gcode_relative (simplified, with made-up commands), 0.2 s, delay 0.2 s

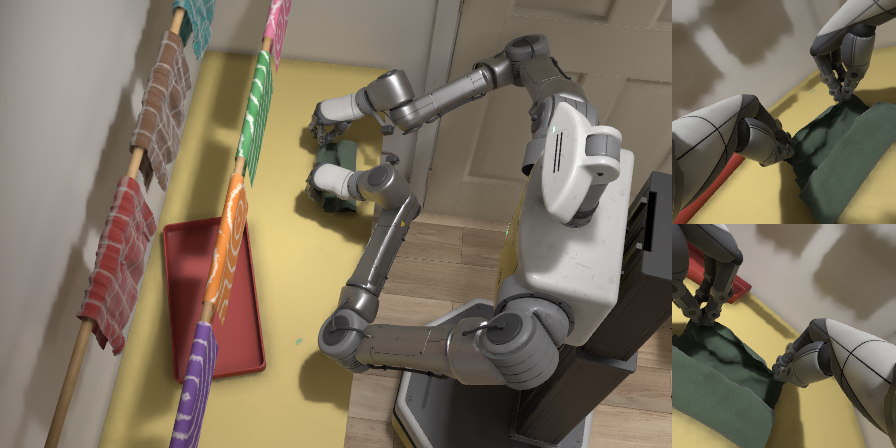R 587 -309 823, 27 9 -96, 91 30 29, 0, tips 17 44 136, 26 54 136, 7 55 136, -11 52 131. L 552 -170 825, 28 -9 -95, -95 11 -29, 0, tips 18 -44 134, 25 -52 135, 8 -54 136, -11 -51 132. Base. Camera 265 745 2441, 13 -46 -88, -96 -27 0

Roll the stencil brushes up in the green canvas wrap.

T1 G91 G1 X-12.9 Y-1.6 Z2.8 A1.5 B-3.9 C-0.5 S0.0
T2 G91 G1 X-14.3 Y-2.3 Z2.2 A-0.2 B-3.9 C-1.2 S0.0
T2 M100 (thumb) 0.0 0.0 -1.0
